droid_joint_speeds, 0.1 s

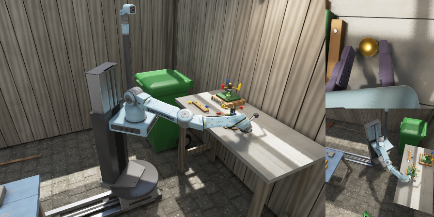R joints 20 100 115 36 120 -73 -30, 856 51 31, 43 62 -66, 83 -56 0, 38. Torso joints 526. Base. Camera 656 -1247 832, -26 84 -48, 96 30 0

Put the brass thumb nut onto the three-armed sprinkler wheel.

[-0.08, 0.04, 0.01, -0.13, -0.01, 0.06, -0.12, 0.47, 0.000, 0.000, 0.000, 0.00]
